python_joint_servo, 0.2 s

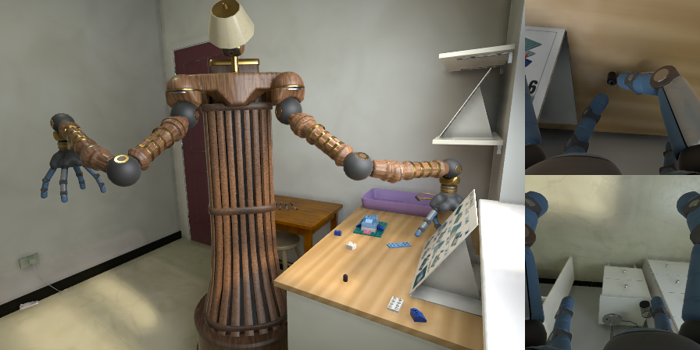R joints 17 64 75 123 -75 -115 -144, 230 -700 287, 0 0 -100, 98 17 0, 195, tips 0 -110 179, 109 0 179, 0 109 179, -109 0 179. L joints 26 60 84 76 -59 -88 -91, 377 858 49, 0 0 -100, -98 -17 0, 25, tips 0 23 178, 142 0 161, 0 -22 178, -145 0 158. Torso joints 370. Base. Camera 1487 -11 566, -98 8 -20, 9 100 -4
right.servo_j([0.300, 1.125, 1.317, 2.153, -1.304, -2.013, -2.509])
right.gripper.move(0.195)
right.move_thumb(0.000, -0.110, 0.179)
right.move_index(0.109, 0.000, 0.179)
right.move_middle(0.000, 0.109, 0.179)
right.move_ring(-0.109, 0.000, 0.179)
left.servo_j([0.446, 1.049, 1.469, 1.328, -1.037, -1.537, -1.582])
left.gripper.move(0.025)
left.move_thumb(0.000, 0.023, 0.178)
left.move_index(0.142, 0.000, 0.161)
left.move_middle(0.000, -0.022, 0.178)
left.move_ring(-0.145, 0.000, 0.158)
torso.move(0.370)
base.move(0.000, 0.000, 0.000)

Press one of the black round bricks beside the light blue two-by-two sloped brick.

left.servo_j([0.447, 1.049, 1.468, 1.326, -1.039, -1.538, -1.580])
left.gripper.move(0.027)
left.move_index(0.146, 0.000, 0.157)
left.move_middle(0.000, -0.023, 0.179)
left.move_ring(-0.146, 0.000, 0.157)
